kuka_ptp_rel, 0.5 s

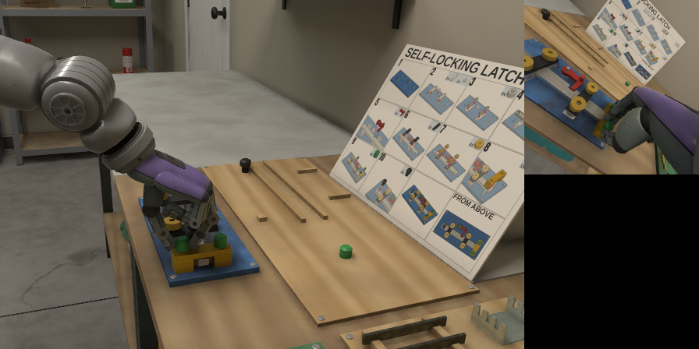R joints -48 73 33 16 -38 -26, 416 471 50, 0 0 -100, 44 90 0, 15, tips 14 33 122, 23 61 122, 7 63 123, -8 28 65, -17 31 57. Torso joints 705. Base. Camera 919 89 376, -64 68 -35, 72 69 3

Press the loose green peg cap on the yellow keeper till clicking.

PTP_REL {A1 1.15, A2 1.30, A3 -13.2, A4 0.54, A5 -1.55, A6 -1.10}
GRIP(22.4)
SET_thumb({thumb_x 0.0, thumb_y -4.1, thumb_z 0.1})
SET_index({index_x 0.0, index_y 2.9, index_z 0.5})
SET_middle({middle_x 0.0, middle_y 4.0, middle_z 0.2})
SET_ring({ring_x -0.4, ring_y 1.8, ring_z 6.0})
SET_little({little_x -0.4, little_y -0.5, little_z 7.8})
